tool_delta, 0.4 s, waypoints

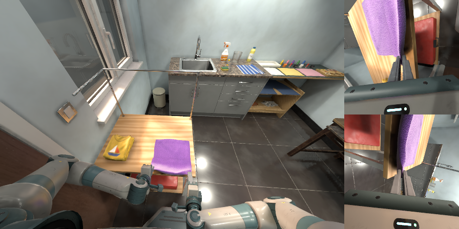R 107 757 232, 6 53 84, 4 -85 53, 6. L -128 758 268, 4 79 61, -6 62 -79, 7. Base. Head 4 45. Camera 1628, 0 71 71, 100 0 0

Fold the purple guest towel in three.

R501541509521500500501 L499464495484501500499 B500500500 E500500
